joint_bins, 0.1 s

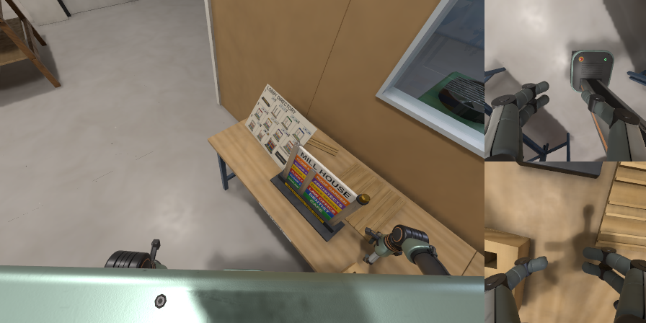R joints -14 37 64 45 -56 23, 265 -529 64, 0 -1 -100, 75 -66 1, 46, tips 0 -33 129, 12 31 131, -12 31 131. L joints -52 4 139 1 -87 91, 149 257 240, 0 2 -100, -4 -100 -2, 49, tips 0 34 146, 12 -32 146, -12 -32 146. Torso joints 923. Base. Camera 116 11 943, 56 1 -83, 2 -100 1

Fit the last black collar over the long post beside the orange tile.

127 128 130 129 128 129 94 128 128 128 128 128 128 128 128 128 128 130 128 130 129 130 100 128 128 128 128 128 128 128 128 128 128 137 112 124
